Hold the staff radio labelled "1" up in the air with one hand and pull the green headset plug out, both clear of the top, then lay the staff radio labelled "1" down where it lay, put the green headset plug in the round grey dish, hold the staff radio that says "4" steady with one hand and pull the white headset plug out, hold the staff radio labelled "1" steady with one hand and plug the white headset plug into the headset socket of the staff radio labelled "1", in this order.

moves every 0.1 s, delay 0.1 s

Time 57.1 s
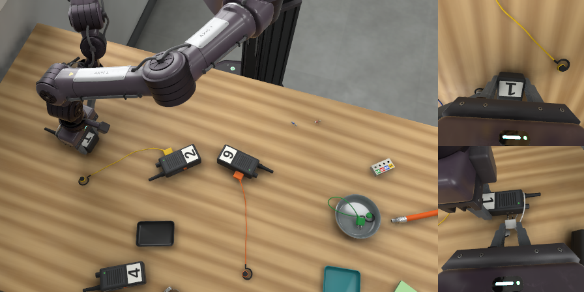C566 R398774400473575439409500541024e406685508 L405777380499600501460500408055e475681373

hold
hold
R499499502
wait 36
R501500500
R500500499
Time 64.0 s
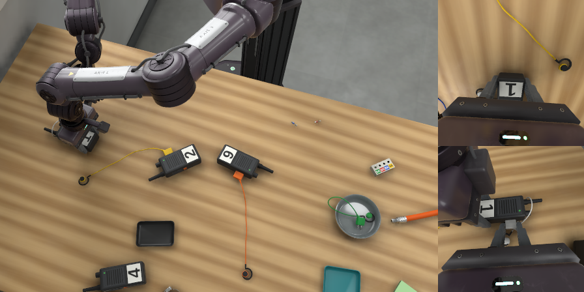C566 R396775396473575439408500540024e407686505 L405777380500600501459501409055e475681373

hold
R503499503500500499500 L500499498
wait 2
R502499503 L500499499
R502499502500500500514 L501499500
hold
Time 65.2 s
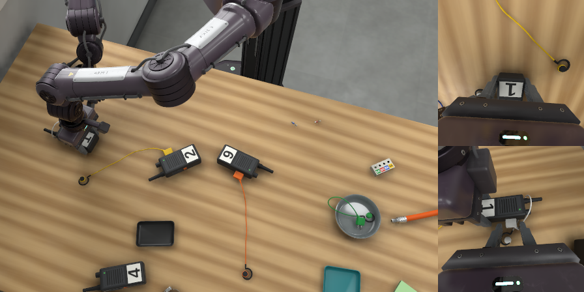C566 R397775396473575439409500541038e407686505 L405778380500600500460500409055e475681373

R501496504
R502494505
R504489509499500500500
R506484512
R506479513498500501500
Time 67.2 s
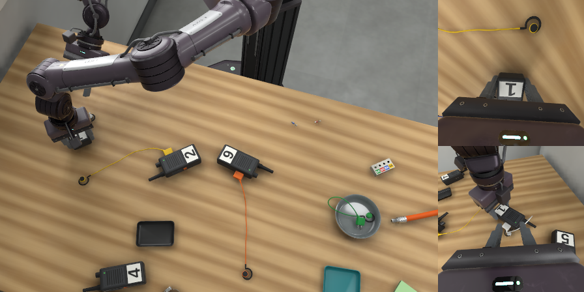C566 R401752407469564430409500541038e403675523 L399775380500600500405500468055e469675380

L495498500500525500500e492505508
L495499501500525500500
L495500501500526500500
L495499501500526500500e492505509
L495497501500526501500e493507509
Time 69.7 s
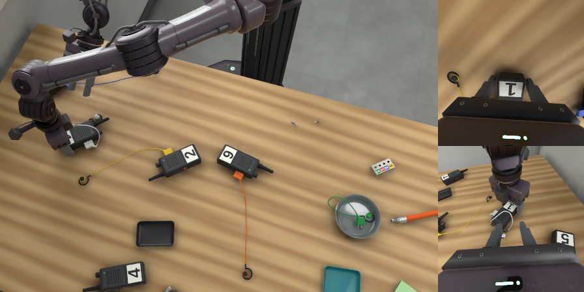C566 R401752407469564430409501541038e403675523 L389778380500600500456500590067e460682391

hold
L502497501
L502492501
L502484501
L503475501
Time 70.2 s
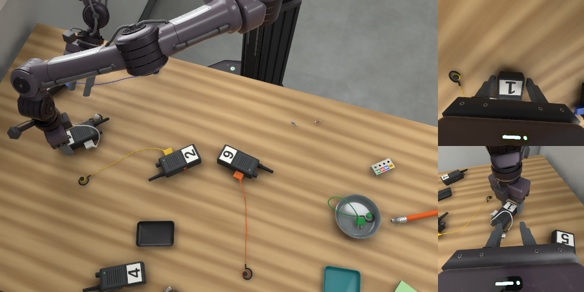C566 R401752407469564430409501541038e403675523 L389774380500600500456500590067e460680391

L503466501
L502460501
L502457502
L502458501
R501499501 L502470501
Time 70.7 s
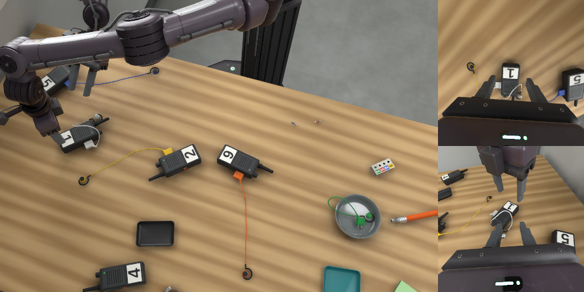C566 R401752407469564430409500541038e403675523 L389753380500600500456500590067e463668390

L502484501
L502493501
hold
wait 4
R502499500
hold
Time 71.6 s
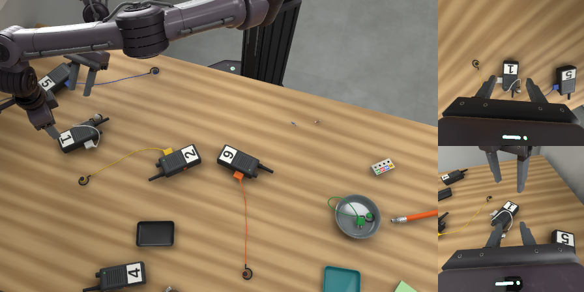C566 R401752407469564430409500541038e403675522 L389749380500600500456500590067e463666391

hold
hold
hold
hold
hold
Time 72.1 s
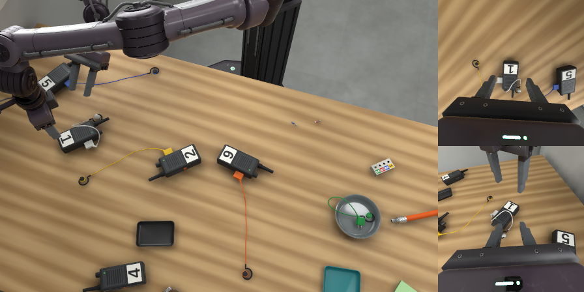C566 R401752407469564430409500541038e403675522 L389749380500600500456500590067e463666391

hold
hold
hold
hold
hold
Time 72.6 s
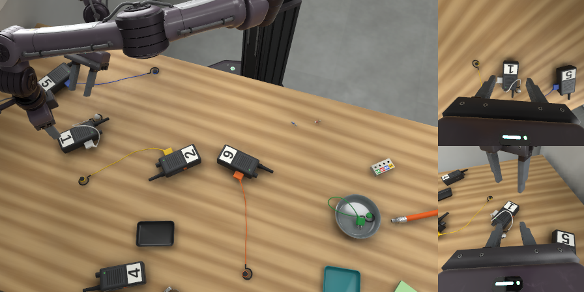C566 R402752407469564430409501541038e403675522 L389749380500600500456500590067e463666391

done
